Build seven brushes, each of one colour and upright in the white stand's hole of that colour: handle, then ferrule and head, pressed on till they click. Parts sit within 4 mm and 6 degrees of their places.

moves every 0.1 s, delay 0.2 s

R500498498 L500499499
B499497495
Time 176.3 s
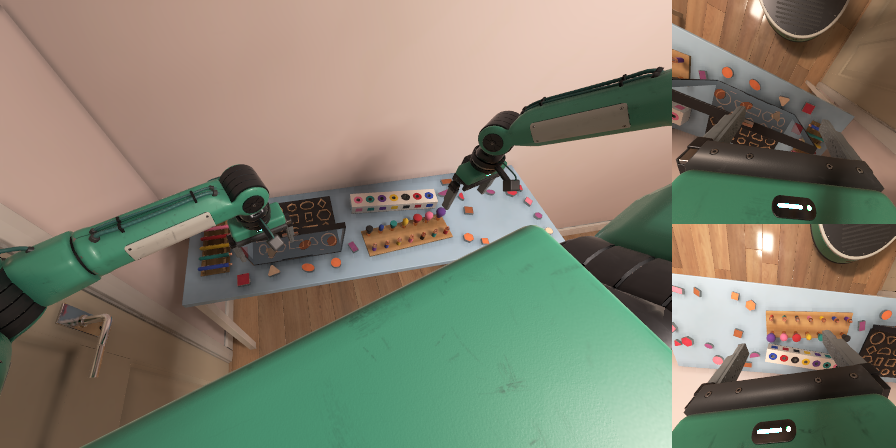C557 R586657373500600499410500455110e633539323 L460657337501600500410501456110e385595280 E474556

B495490482
L501499498 B491481465
B487473450
B483467439
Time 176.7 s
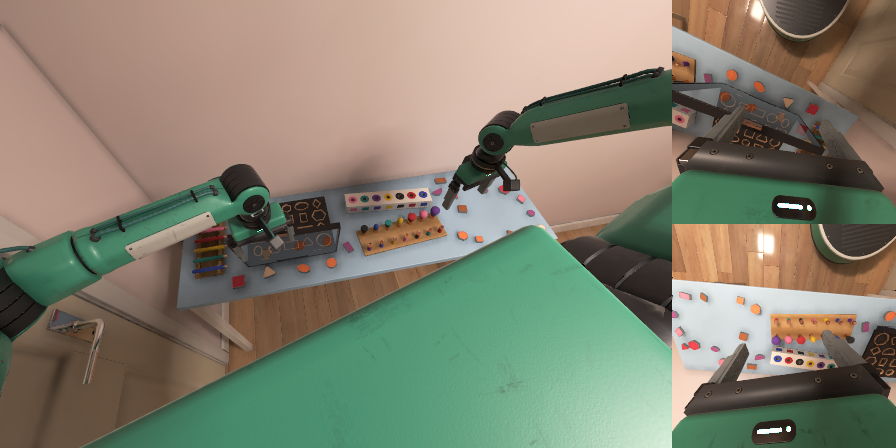C557 R588656373501600499410500456110e634539325 L461658337501600500410501456110e386595279 E474556

B481463432
B481463432
B482466437
B485472447
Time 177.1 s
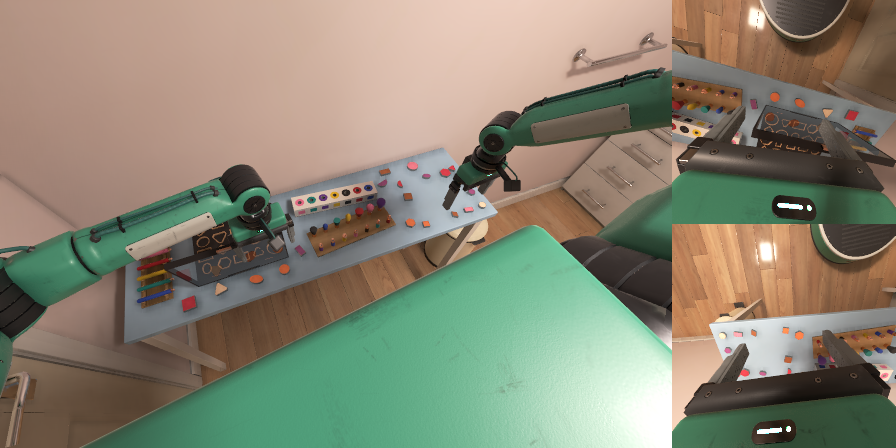C557 R587657373500600499410499456110e628539325 L460657336500600500410500456110e381595277 E474556

B490479461
B495489478
B501495488
B508495484
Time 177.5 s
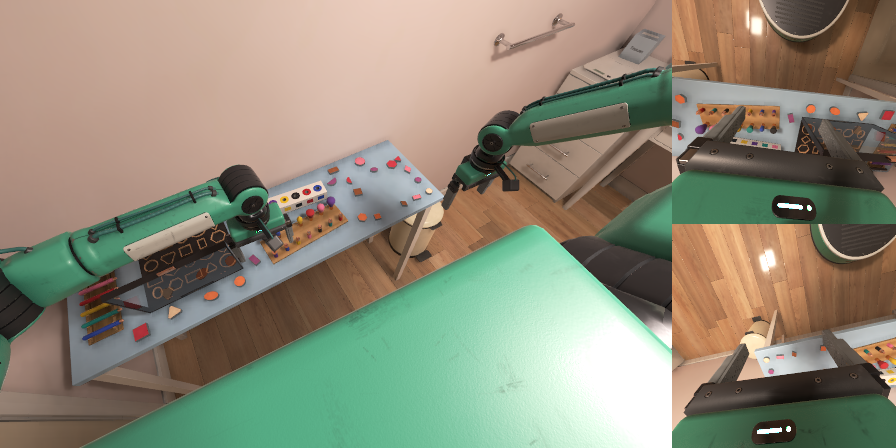C557 R585657373500600499410499456110e630539324 L459657336500600500410500456110e381595279 E474556

B517490471
B524485456
B530480443
B534476433
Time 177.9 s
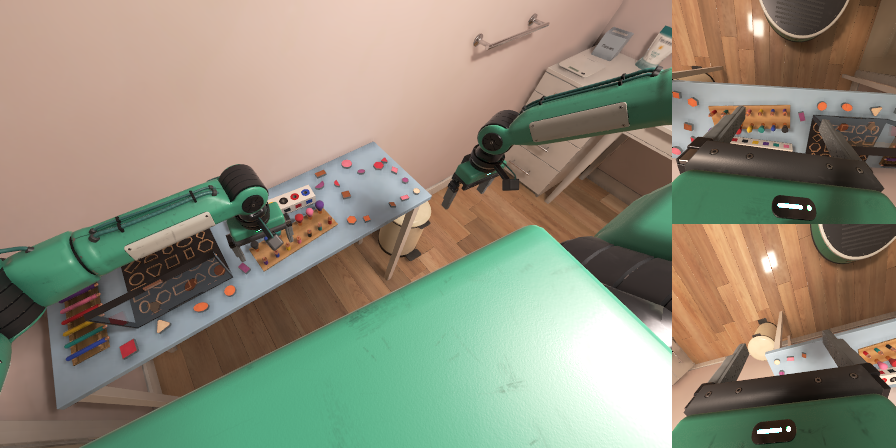C556 R587656374501600499410500455110e633539326 L460658338501600500410501456110e386595279 E474556

B538474427
B539474426
B538475428
B534477433
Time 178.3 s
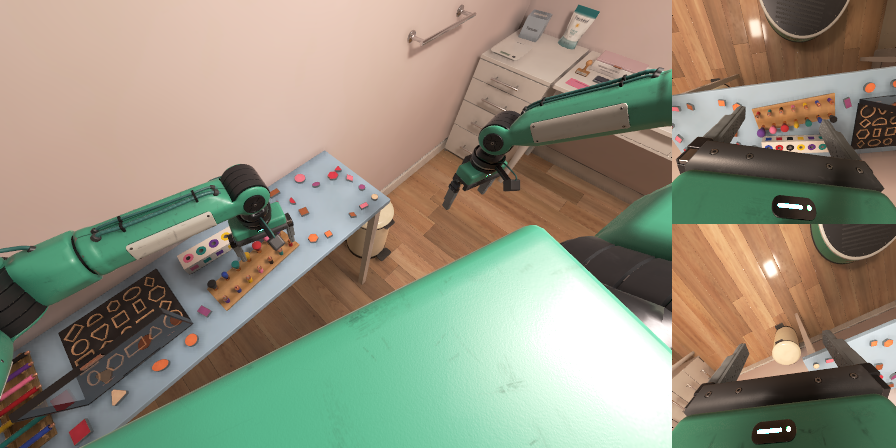C557 R587657373500600499410499456110e630539324 L460658337500600500410500456110e383595274 E474556

B530480441
B524484453
B517489468
B509495484
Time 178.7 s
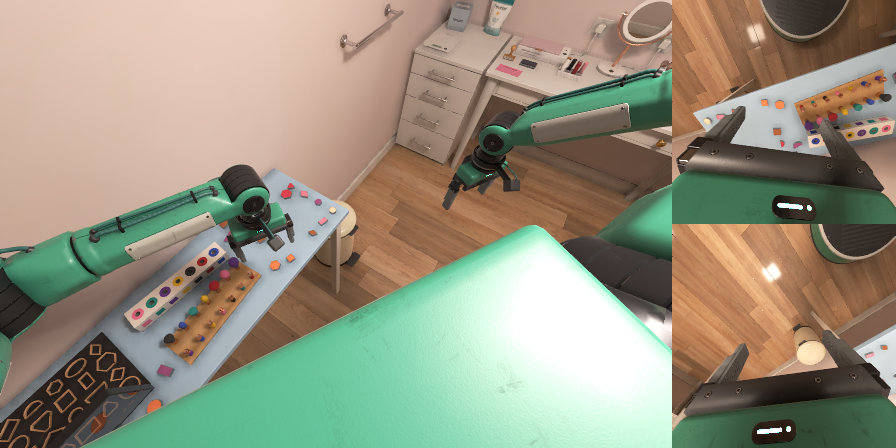C557 R587657373500600499410499456110e634539322 L460658336501600500410500456110e385595280 E474556

hold
hold
hold
hold
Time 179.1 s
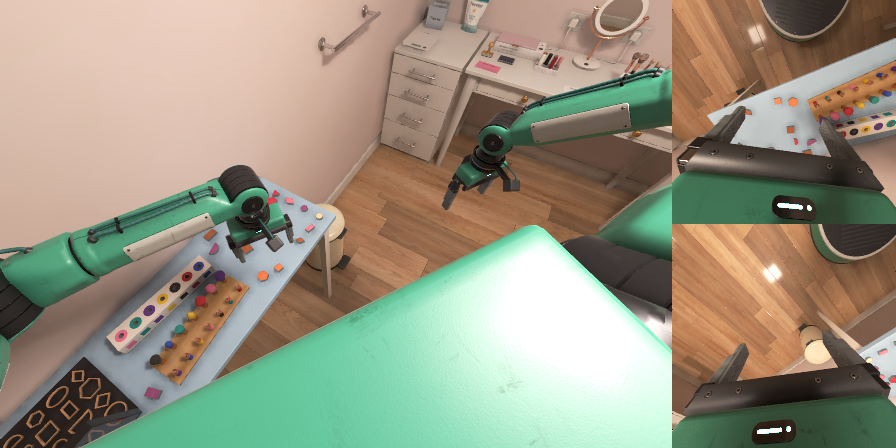C557 R586657373500600499410500456110e633538322 L459657336500600500410500456110e384595280 E474556

hold
hold
hold
hold
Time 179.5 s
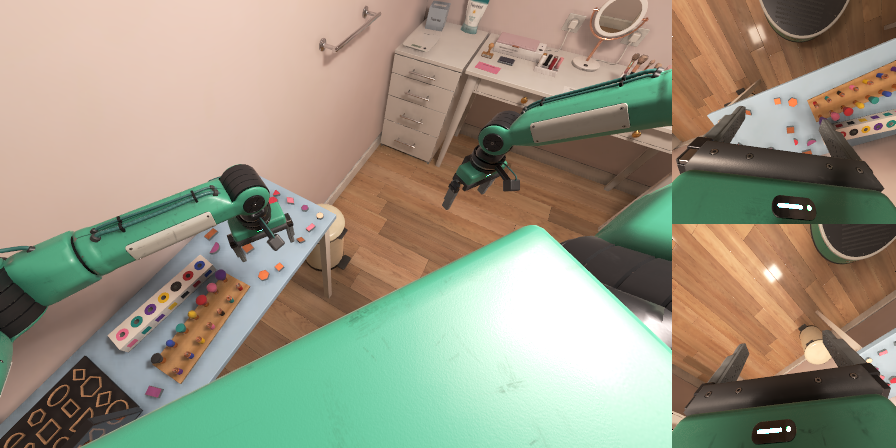C557 R587657373500600499410499456110e633539323 L460658337500600500410500456110e385595280 E474556

L499499498 E503500
E519500
E546501
E579501
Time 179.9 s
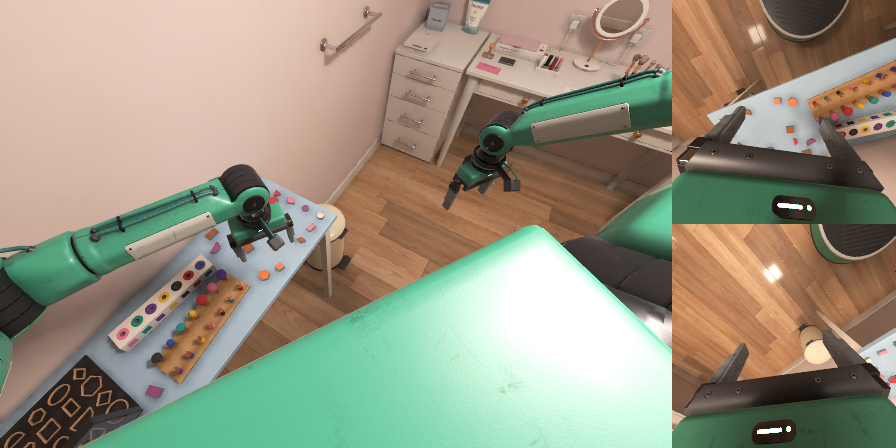C557 R587657373500600499410500456110e634539323 L461658337501600500410501456110e385595281 E474556

R500499498 E610501
E635502
E652502
E659502
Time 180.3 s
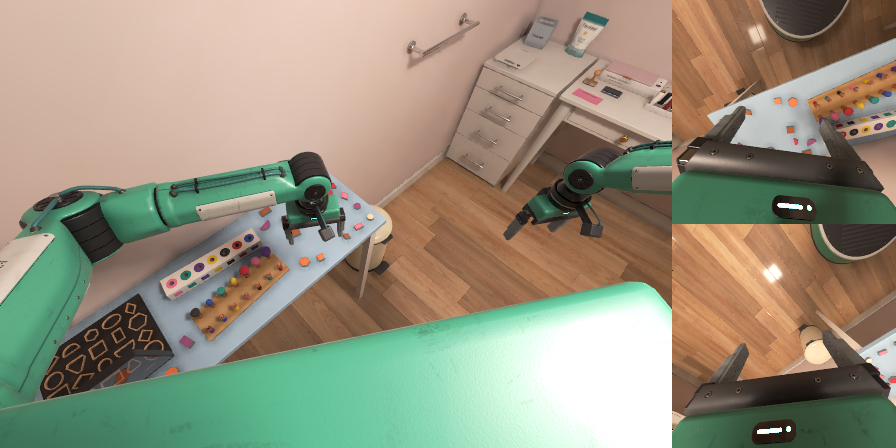C557 R628657337500600499401500488110e656539274 L496658344500600500401500488110e407595316 E493556

E655502
E640502
E616501
E584501
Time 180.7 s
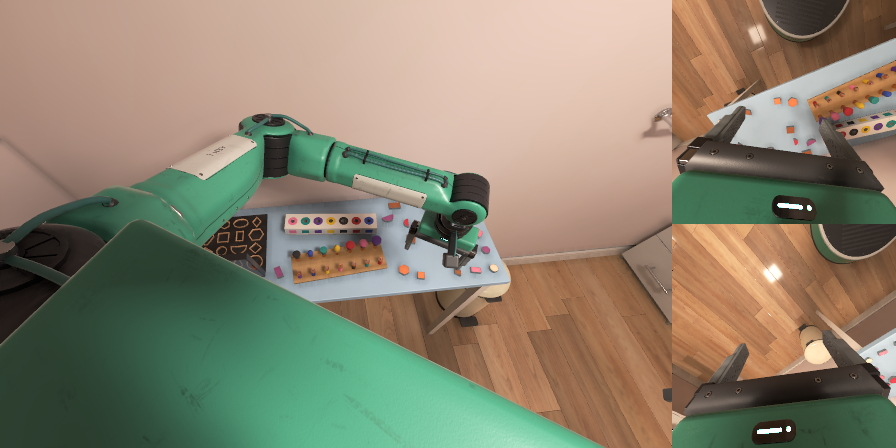C557 R664657251499600499410500544110e653539183 L558657329500600500410501544110e467595354 E526557

E550500
hold
hold
hold
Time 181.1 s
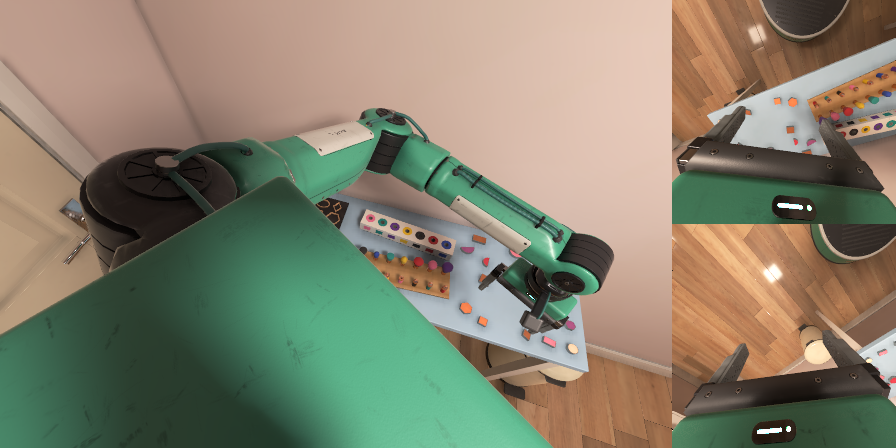C557 R657657183499600500436500577110e619539126 L591657298500600500436501577110e519595357 E550557

hold
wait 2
L492500504500499500460
L483502510500498500460
L468505520501496500460
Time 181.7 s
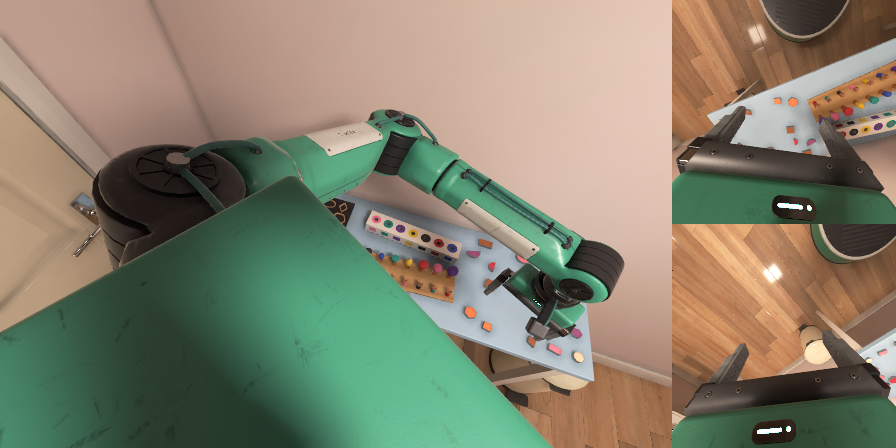C557 R655657178499600500438500579110e616539122 L593657295500600500438501579110e523595357 E552557

L456506529502494501460
L448507535502492502460e455500527
L446507537502490502460e452497526
L446507537503488502479e449495525
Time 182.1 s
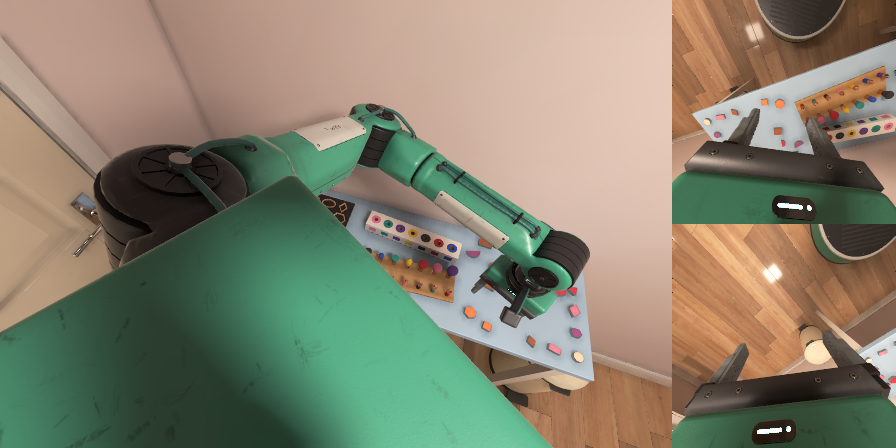C557 R655657178499600500438499579110e615539122 L582659302500600501434499575065e512596364 E552557

L446506536503487502500
L446506537503487502500
L446506537503486502500
L445507537504486502500e445489512
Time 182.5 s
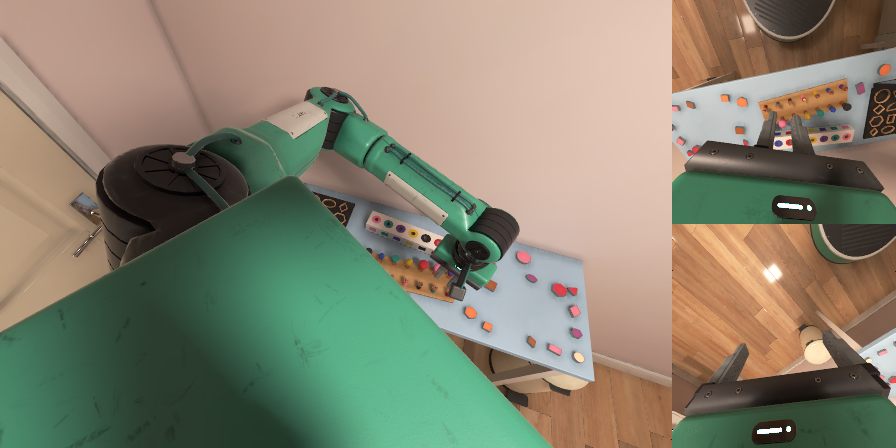C557 R655657178499600500438500579110e616539122 L560662317497600504423495563022e491594374 E552557

L445507537504486503500e444486510
L445507537504485503500e444485506
L445507536503484502500e444484502
L445507536504484502500e445482500
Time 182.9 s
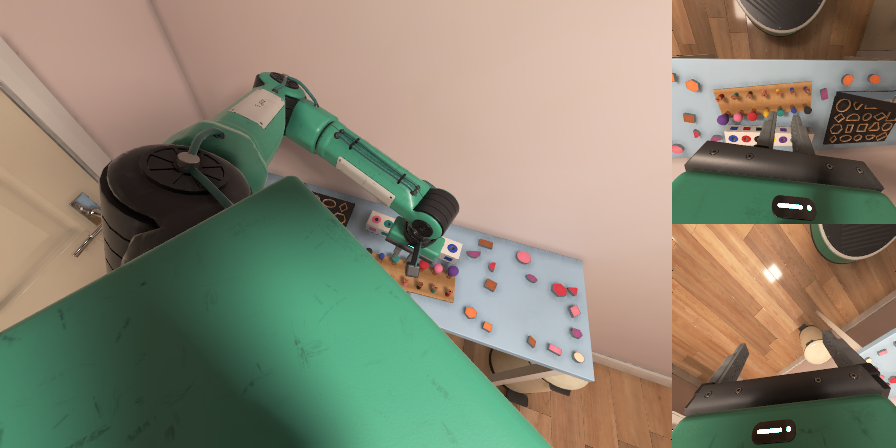C557 R656657178499600500438500579110e616539122 L541665331494599508413491549022e466590379 E552557

L445507536504484503500e448481497
L444508536504484503500e450479494
L444508535504484503500
L444509534504483502500
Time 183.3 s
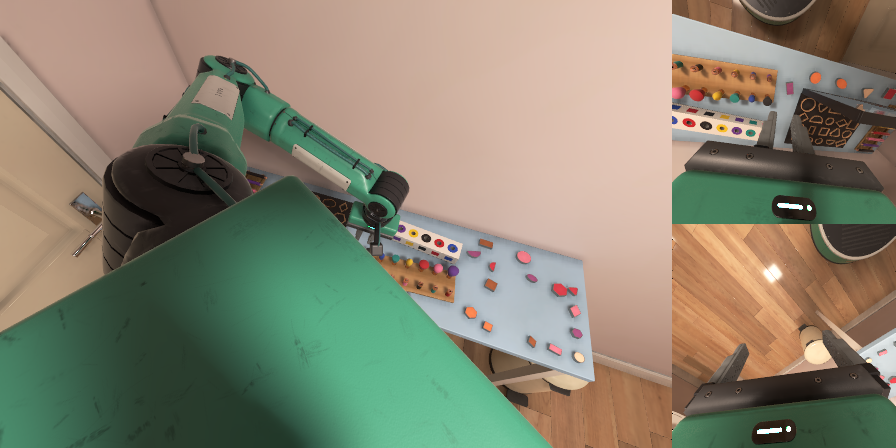C557 R656657178499600500438500579110e616539122 L516668348487599511404485524022e443582379 E552557

L445509534504483502500
L444509534504482503500
L444509533505482503500
L444510532505482503500
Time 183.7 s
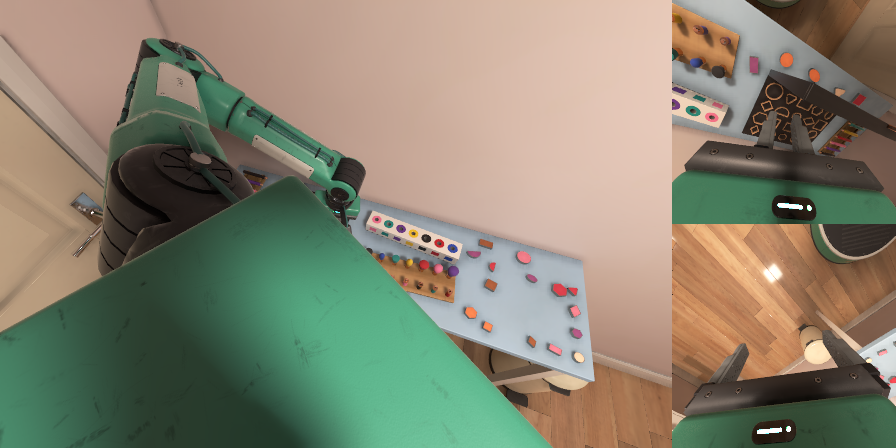C557 R656657178499600500438500579110e616539122 L493672363481597512402481499022e424573375 E552557

L443511531505481503500
L443512529505481502500
L443513529505481502500
L442514527505480503500
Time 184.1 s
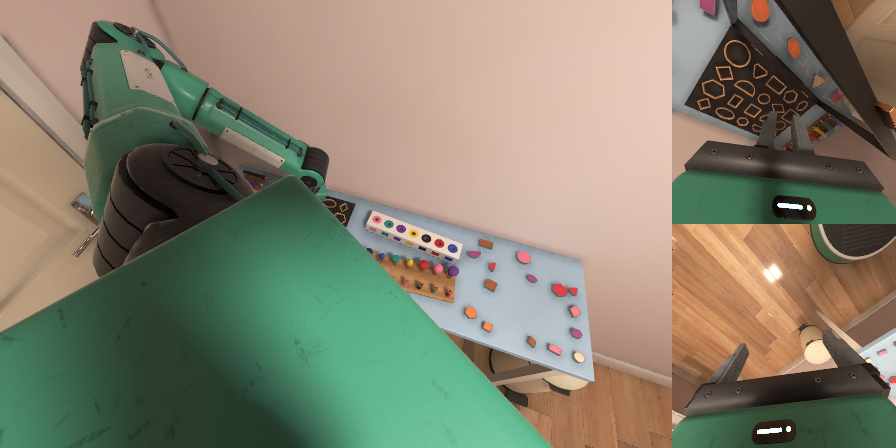C557 R656657178499600500438500579110e617539122 L473676375474596513406478476022e412565370 E552557

L442516525505479503500
L443518522505478503500
L442520520506477503500
L443523514506477504500
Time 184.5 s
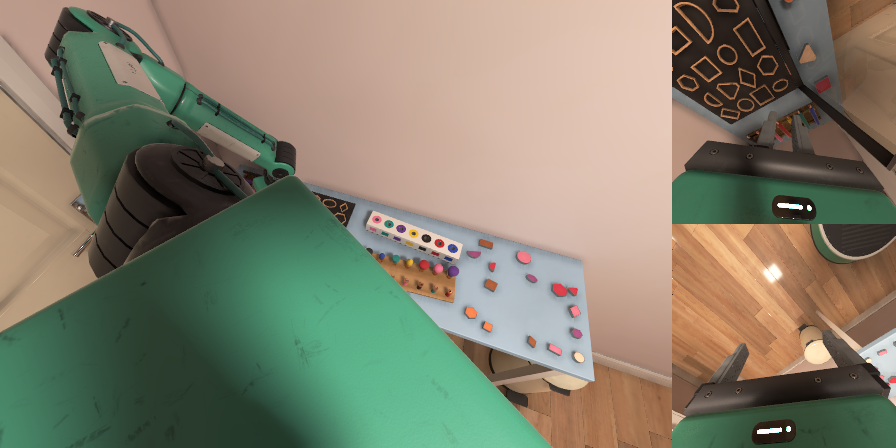C557 R656657178499600500438500579110e617539122 L446684388466594510420477445022e407560366 E552557

L445527507506477504500
L452531497506477503500
L459532490506479503500
L472526487504484502500
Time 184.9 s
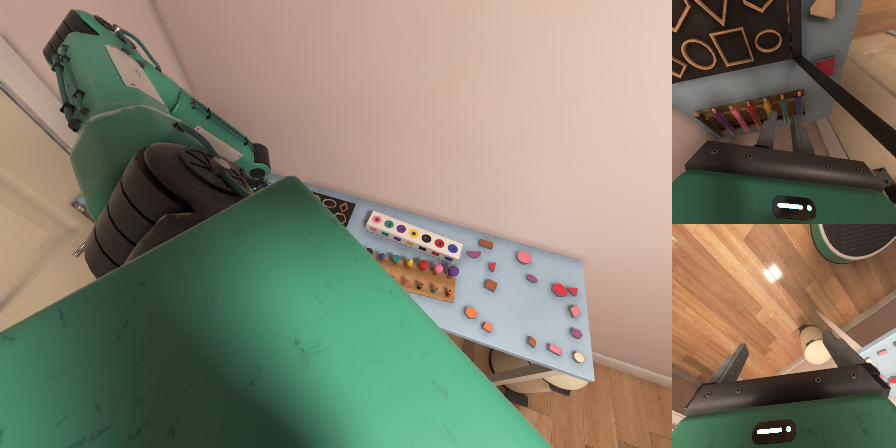C557 R656657178499600500438500579110e617539122 L422694394459591505444479420022e407562366 E552557

L484517488502490501500
L493508493
L498502497501499501500
hold
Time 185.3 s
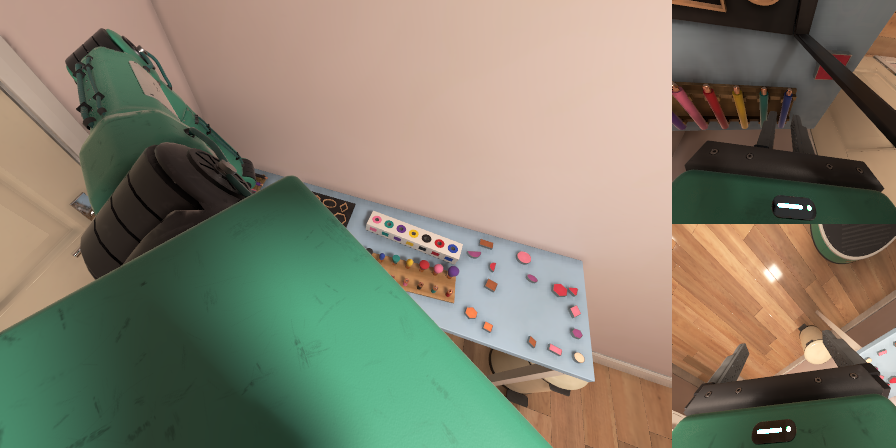C557 R656657178499600500438500579110e617539122 L409705390455590499466482408022e410568367 E552557

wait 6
L500499499
hold
hold
L499499499
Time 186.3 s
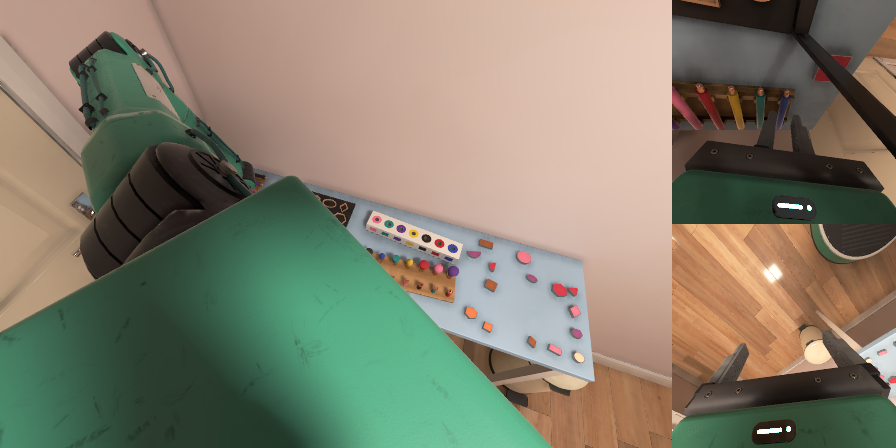C557 R656657178499600500438500579110e617539122 L409705389455589499467483407022e410569368 E552557

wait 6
L498502500e503501502
L496507500e506504503
L493513501500500499500
L489517500
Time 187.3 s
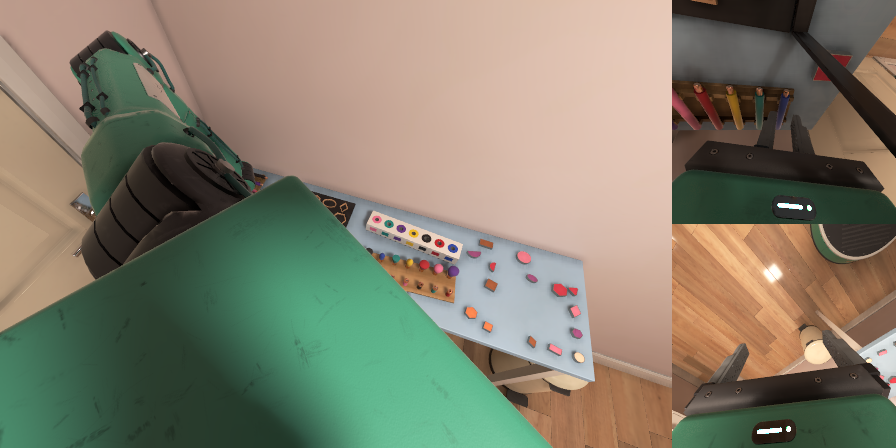C557 R656656178499600500438500579110e617539122 L409706390455589499467483407022e410569368 E552557

L491516500
L494511500
L497505500
L498501499500500500478
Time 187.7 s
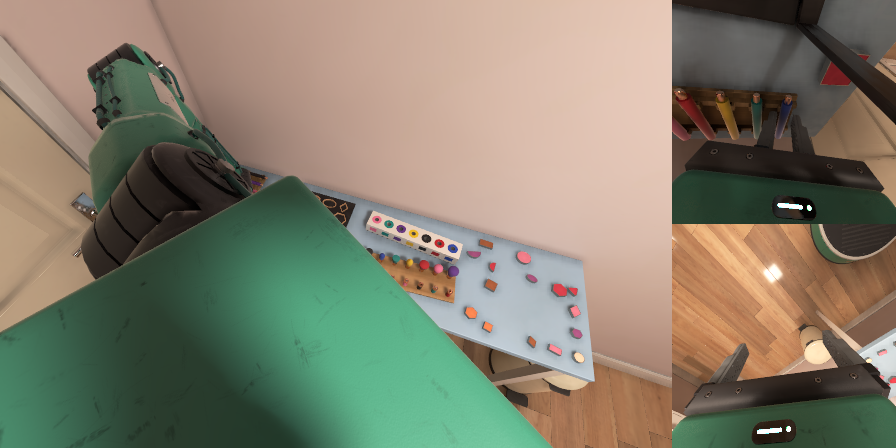C557 R656657178499600500438500579110e617539122 L405713390455589499467482407022e413574369 E552557

L499500499
hold
hold
L500498500
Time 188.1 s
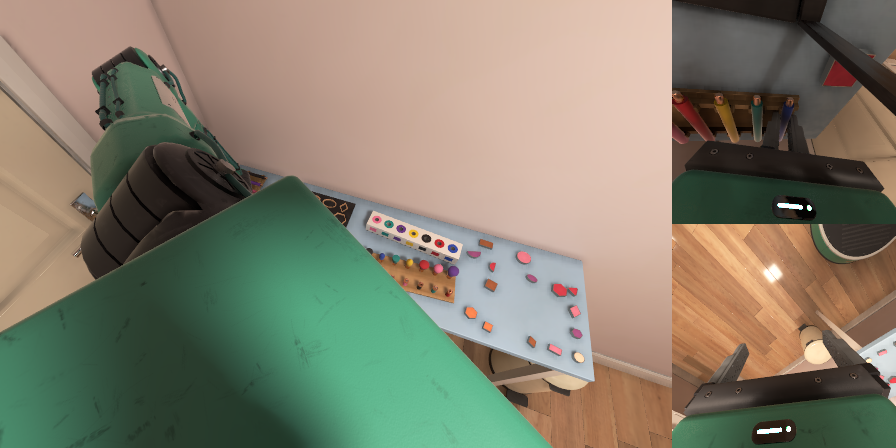C557 R656657178499600500438500579110e617539122 L405714390455589499467482407012e414575369 E552557

L500494500500501499500
L502488500499501497500
L508474501497500492500
L518461501494500486500
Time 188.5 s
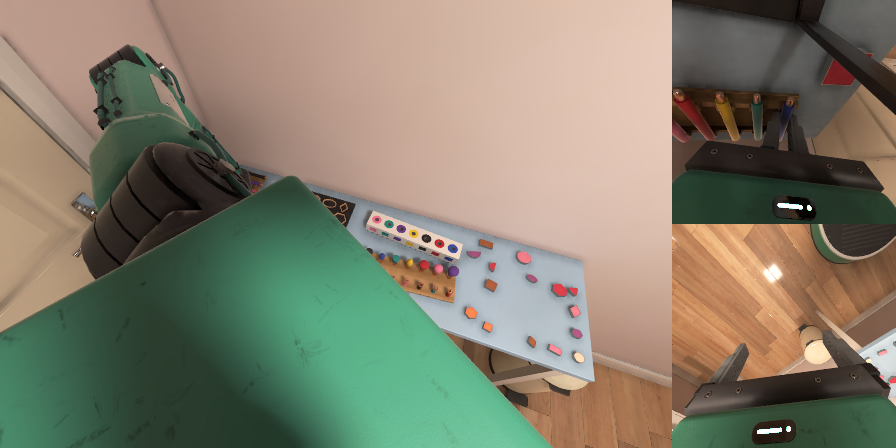C557 R656657178499600500438500579110e617539122 L405712390456590499466482408012e413574369 E552557

L532455501492501481500
L546457499491501479500
L558463498491501478500
L565470497491501479500
